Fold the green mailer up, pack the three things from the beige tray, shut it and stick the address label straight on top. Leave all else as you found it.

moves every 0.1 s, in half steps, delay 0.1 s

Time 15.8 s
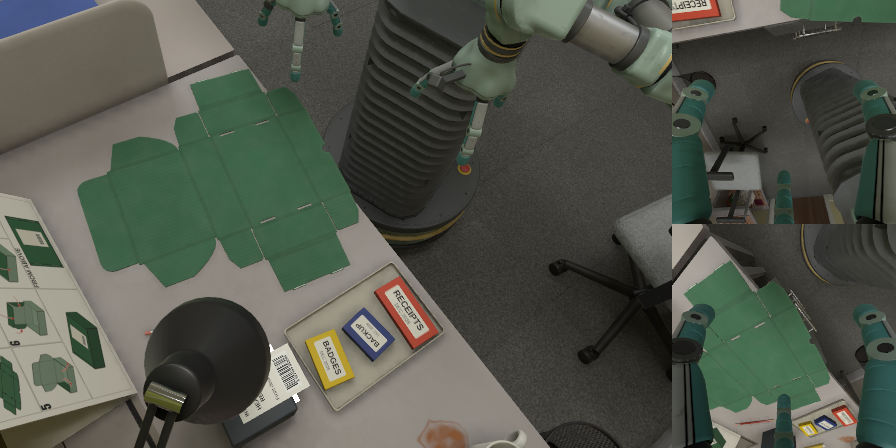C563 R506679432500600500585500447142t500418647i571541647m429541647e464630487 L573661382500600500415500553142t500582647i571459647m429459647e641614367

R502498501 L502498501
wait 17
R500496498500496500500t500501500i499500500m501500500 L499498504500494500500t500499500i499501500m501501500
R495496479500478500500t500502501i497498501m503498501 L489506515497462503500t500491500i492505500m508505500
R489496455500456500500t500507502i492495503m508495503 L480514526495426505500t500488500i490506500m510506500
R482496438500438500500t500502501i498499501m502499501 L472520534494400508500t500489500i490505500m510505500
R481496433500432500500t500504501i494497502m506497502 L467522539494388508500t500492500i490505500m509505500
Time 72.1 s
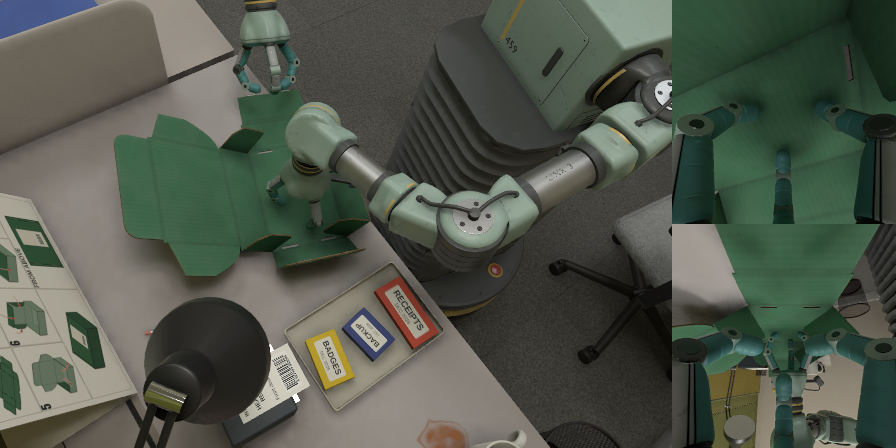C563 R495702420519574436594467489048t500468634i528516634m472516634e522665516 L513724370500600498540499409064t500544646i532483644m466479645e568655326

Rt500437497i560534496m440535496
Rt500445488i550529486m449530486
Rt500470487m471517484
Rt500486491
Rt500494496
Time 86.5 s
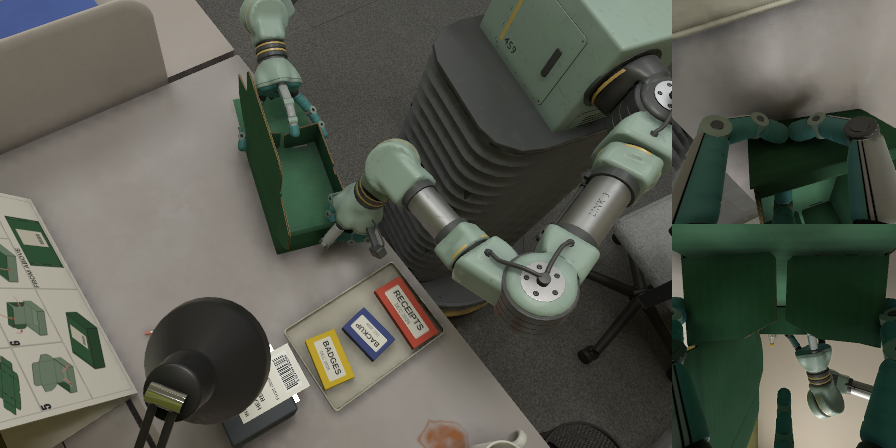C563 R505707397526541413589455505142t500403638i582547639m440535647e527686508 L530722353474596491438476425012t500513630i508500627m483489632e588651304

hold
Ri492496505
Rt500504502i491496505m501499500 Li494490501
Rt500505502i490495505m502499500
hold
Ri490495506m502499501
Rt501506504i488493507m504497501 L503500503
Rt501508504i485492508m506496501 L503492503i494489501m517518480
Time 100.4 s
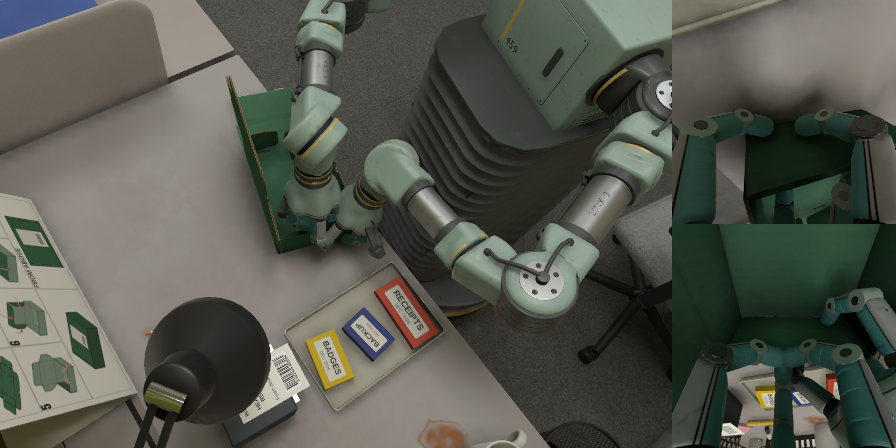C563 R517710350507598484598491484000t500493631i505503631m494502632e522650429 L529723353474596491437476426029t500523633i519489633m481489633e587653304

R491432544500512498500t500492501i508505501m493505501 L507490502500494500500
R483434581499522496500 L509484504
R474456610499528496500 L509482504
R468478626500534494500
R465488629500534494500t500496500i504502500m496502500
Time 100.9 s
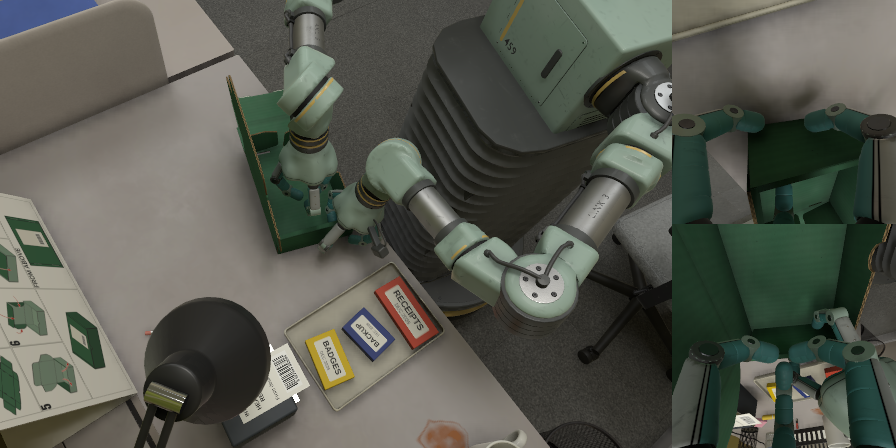C563 R513701363506598483595489471013t500485632i512507632m488507633e516645440 L530722353474596491439476424044t500530633i525485633m474485633e587651304

R465490629500536492500t500488502i510506500m489506500
R467492628500534492500t500485502i513507500m487507500 L500492500
R467490628500534492500t500489501m490506500 L502466501501500496500
R467492628500534492500 L502434501503500489500
R466500626502538491500 L502410500504500484500
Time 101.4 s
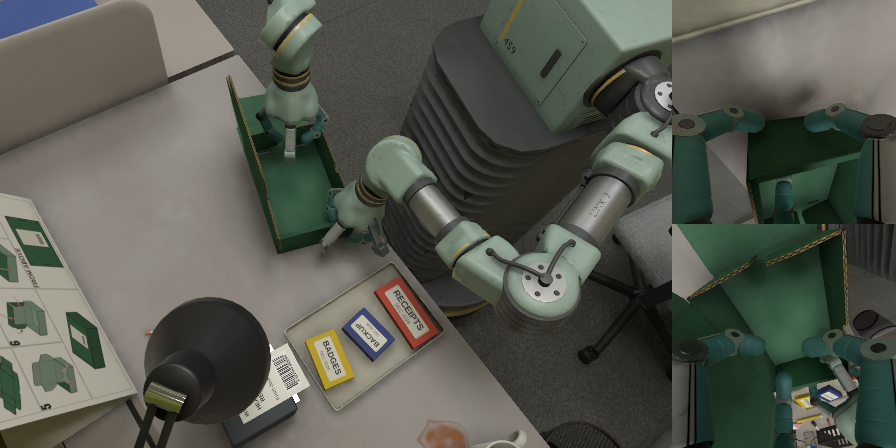C563 R506699389507598481584484449041t500471634i525514632m476514633e510646468 L530719353476597491439478424044t500530633i526485633m474485633e588650304

R465510622501540489500t500500499 L499408502506500484500t500498500i496502500m504502500e491436506
R465522614501542489500 L485432514508500483500t500490500i490506500m511506500e476454520
R465532606499544490500 L470464528511500485500t500487500i490506500m511506500e461478535
R466540602499544490500 L458490538511500485500t500489500i491505500m509506500
R466542600499544488500 L451500543511500487500t500496500
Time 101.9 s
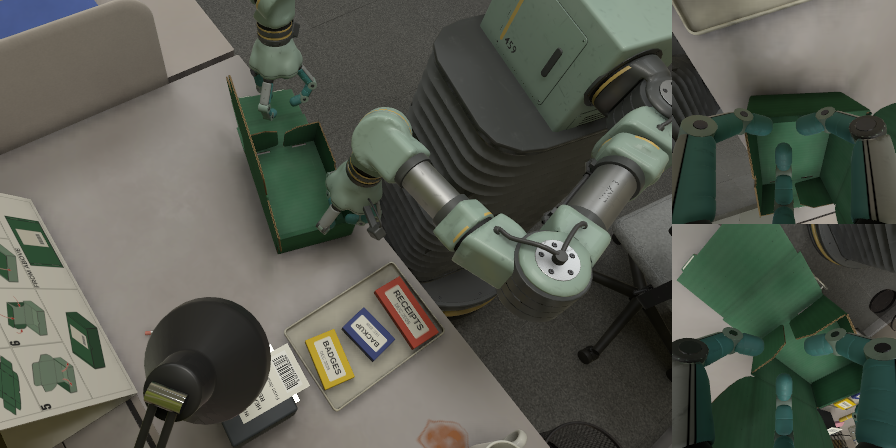C563 R498703413508597479564479426044t500470633i526515633m474515633e511649492 L528705355487599496437489423023t500520633i517490633m483490633e585640306

R465542598501544487500 L451502543511500487500
R468546595501544487500 L453506543511500487500t500498500
R476558576500536492500 L461520535509500487500t500499499i497502498m503502498
R485566553500526494500 L470536528t500498500i499500500m500500499
R493552529 L484550517503500495500t500499500
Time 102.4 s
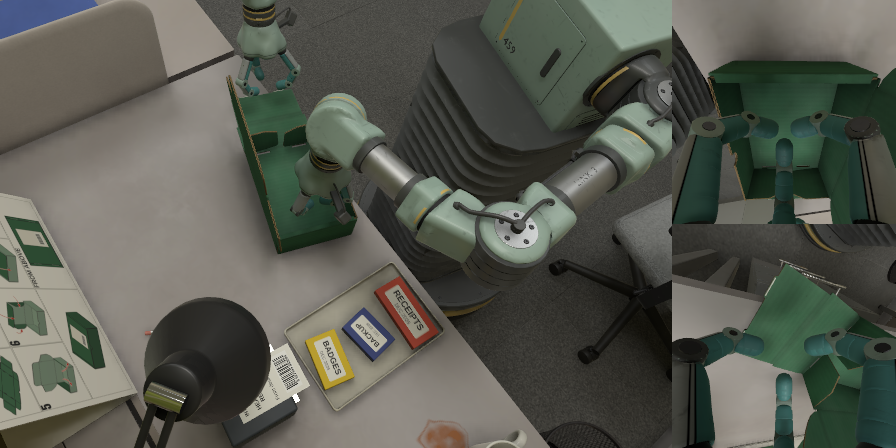C563 R491714432509597476537474411044t500470633i526515633m474515633e517656509 L518708364497600504437501423013t500516632i512493632m488493632e575641316

R499528511 L493556506
L500558500i501500500
L501554498
L502546500
R502498500 L502536500
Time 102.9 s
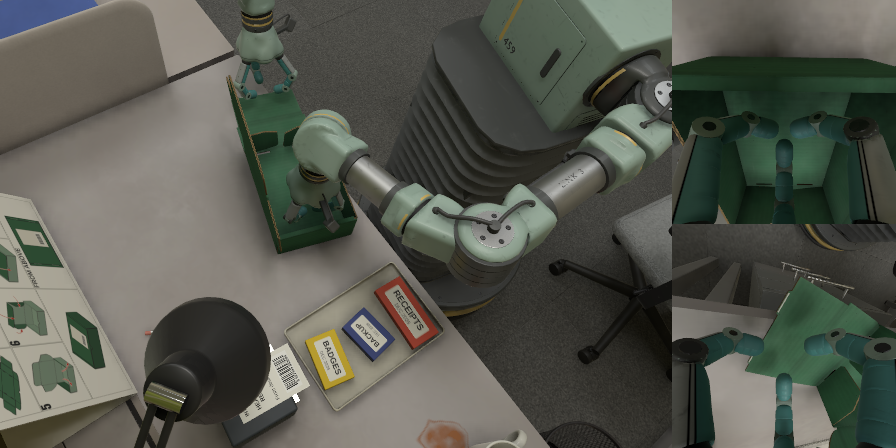C563 R490719435509597476534474409044t500470633i526515633m474515633e518659511 L516719365498600505437503423014t500515633i513493632m487493632e572649320

L502524501
hold
hold
hold
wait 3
L506496499
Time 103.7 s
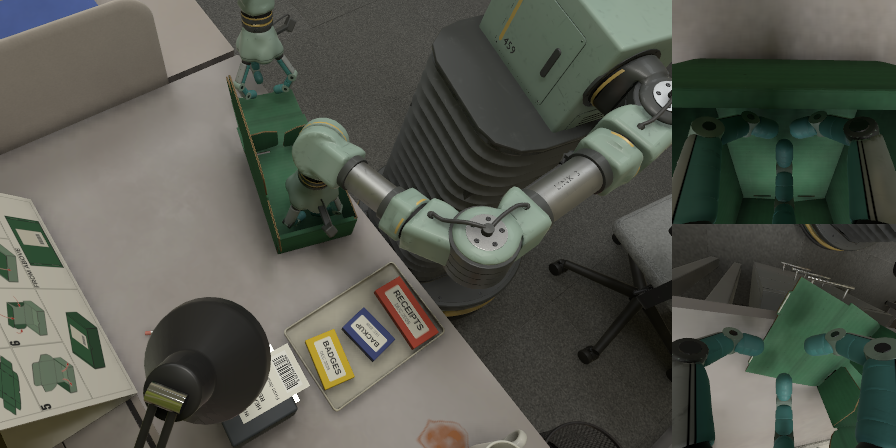C563 R490719435509597476534474409044t500470633i526515633m474515633e518659511 L516724366498600505437502423014t500515633i513493632m487493632e572652320

hold
L506496499
hold
hold
R503508497 L502510500500502500500
R503518497500502500500 L500522500
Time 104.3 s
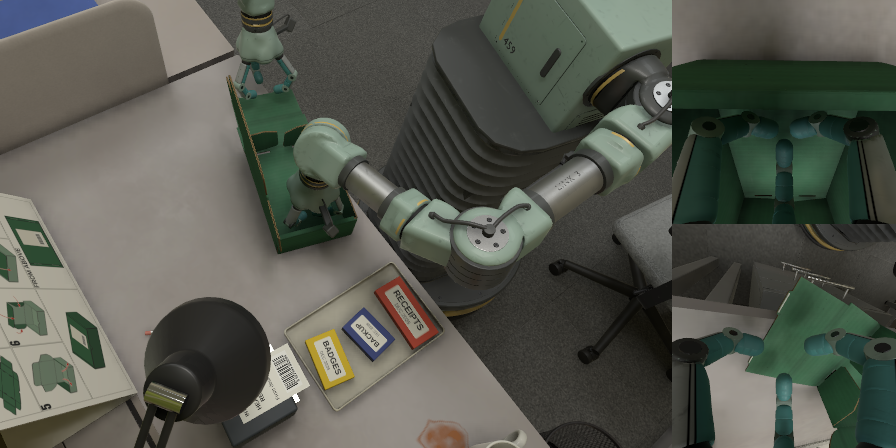C563 R490719435509597476534474409044t500470633i526515633m474515633e518659511 L516723366498600505436502423014t500515633i513493632m487493632e572652320

R505526497 L500532500
R503526497 L500532500
R503522495 L500532500
R503520495 L502536501
R505516488 L502538501
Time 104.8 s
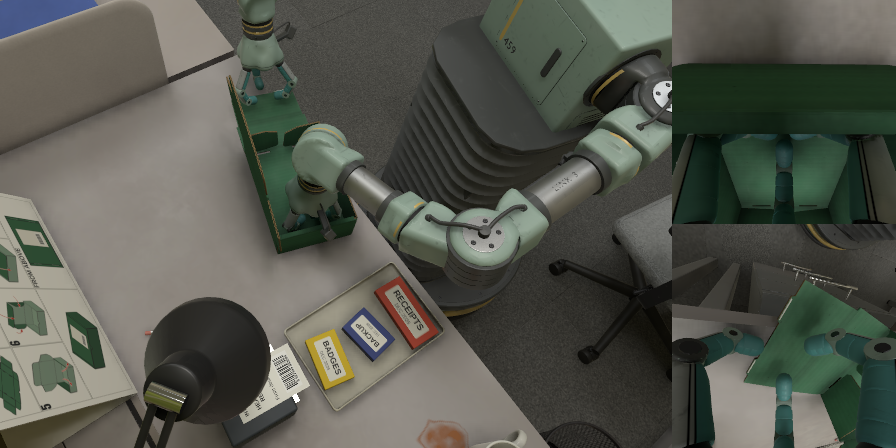C563 R490724434509597476533474409044t500470633i526515633m474515633e518662510 L516727366498600504436502423013t500514631i512492631m487493632e572655321

R504508484 Lt500500501i499501501m503502500
R506502476 L504536501501502498500t500497500i496503499m506503498
R508502473 Lt500495500i493504498m509505496
R507498478 Lt500496500i493504498m507505496
R506492482 Lt500499502i497502500m503503499
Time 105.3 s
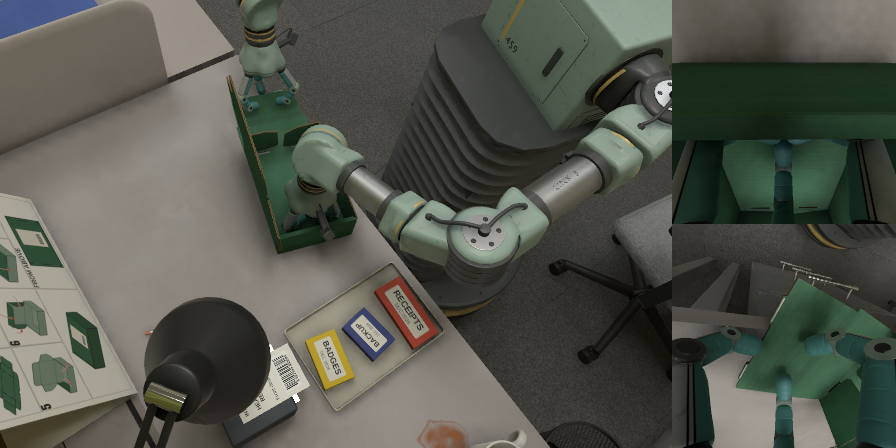C563 R491726432509597476532475409045t500468633i526515633m474515633e518663508 L515728366497600504436501424003t500510627i508496626m492495627e572656321

R506486484t500505500 Lt500501503i499500502m501501501
R505480486t500507499 Lt500502504i500499503m499500502
R506470484t500509498 Li501499504m498499503
R506462484t500511496 Lt500503505i502498504
R507456480t500512495 L508528500i503498505m497499504
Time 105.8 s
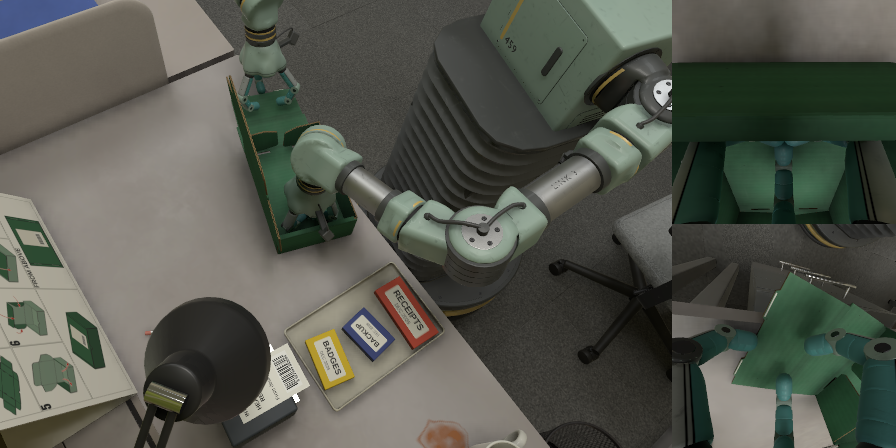C563 R492723431509597477532475409049t500463636i526515633m474515633e517662507 L515729366498600504435502424001t500509626i507496626m494496627e571656321

R510454473t500514494 Lt500504505m497498504
R512456466t500514494 Lm496498504
R515460461t500514495
R514474465t500514496 Li504497505
Rt500510498
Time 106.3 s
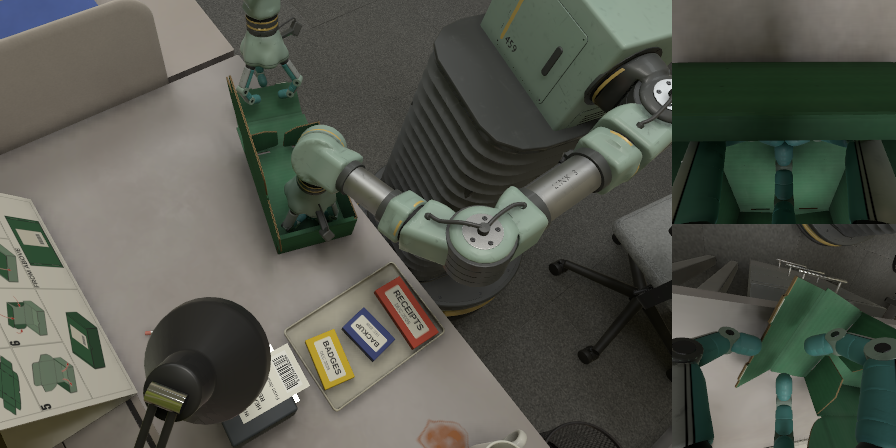C563 R493714427509597477532475409044t500470631i526515633m474515633e516658505 L515729366497600504435502424001t500509626i507496626m493496627e572656321

R505498488t500504501
Rt500500503
Rt500497504
Rt500495505
Rt500493505
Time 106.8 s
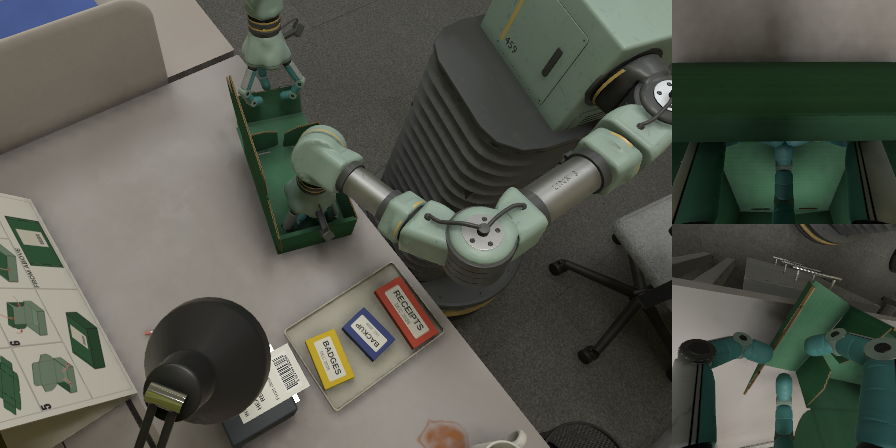C563 R494712425509597476533474409038t500479628i526515633m474515633e515657504 L515729366497600504435502424001t500509626i507496626m493496627e572656321

Rt500493505
Rt500493505
Rt500495505
Rt500496504
hold
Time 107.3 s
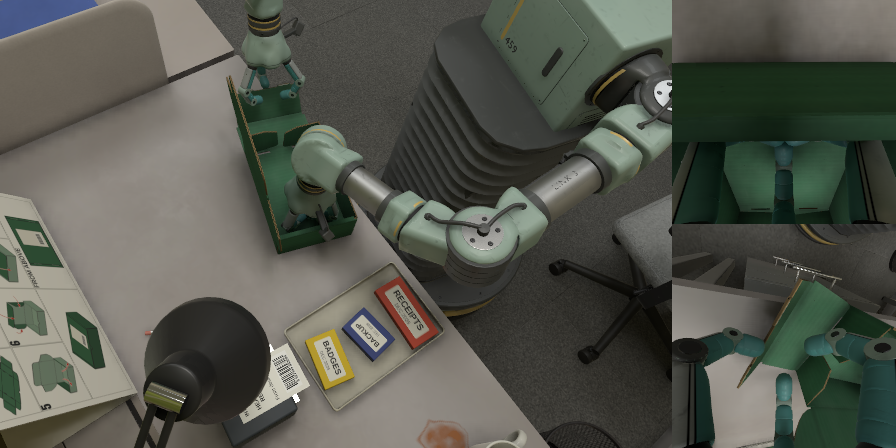C563 R494712425509597476533475409044t500470632i526515633m474515633e515657504 L515729366497600504435502424001t500509626i507496626m493496627e571656321

R502506493
Rt500501502
Rt500502502
R502506500t500503501
R494512518t500504501
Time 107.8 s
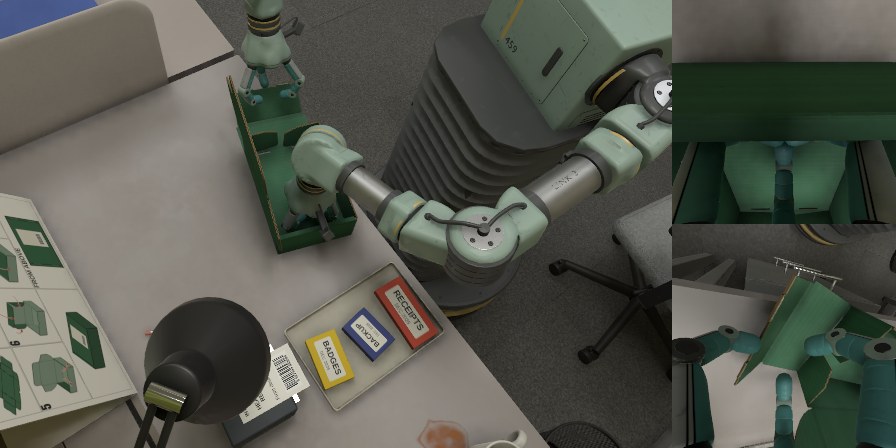C563 R494712425509597477532475409046t500467634i526515633m474515633e515657504 L515729366497600504435502424001t500509626i507496626m493496627e571656321

R487522536
R483540548t500504500
R485554545t500503499
R491560529t500500498
R498554507498500500500
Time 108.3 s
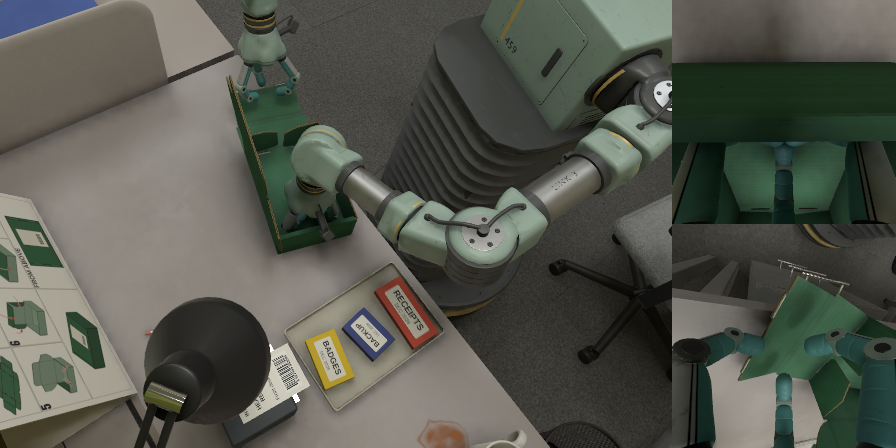C563 R491718432509597476533474409043t500471634i526515633m474515633e517659509 L515729366497600504435502424001t500509626i507496626m493496627e572656321

R509534477496500499500
R516504457493500498500
R517460454
R516422457
R517394452
